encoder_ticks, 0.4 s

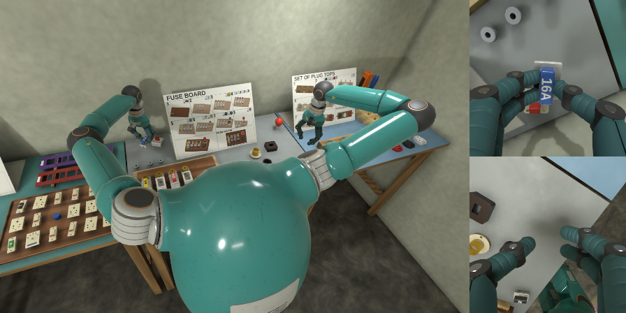R joints 53 116 -51 122 -72 75 -8, 301 -449 171, 0 -1 -100, -85 -53 0, 27, tips 0 -22 145, 12 21 147, -12 21 147. L joints 86 45 -73 62 -91 86 91, 590 214 90, 1 0 -100, 55 84 1, 9, tips 0 12 145, 12 -14 146, -12 -14 146. Torso joints 486. Base. Camera -305 159 856, 63 -29 -72, -35 -93 6
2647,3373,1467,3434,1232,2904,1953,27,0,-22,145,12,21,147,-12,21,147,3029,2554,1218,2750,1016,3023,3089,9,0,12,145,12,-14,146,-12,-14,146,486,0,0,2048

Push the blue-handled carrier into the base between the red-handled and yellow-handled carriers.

2647,3373,1467,3434,1232,2904,1954,27,0,-22,145,12,21,147,-12,21,146,3004,2677,1234,3046,1028,3034,2723,0,0,-19,125,12,12,133,-12,10,134,486,0,0,2048
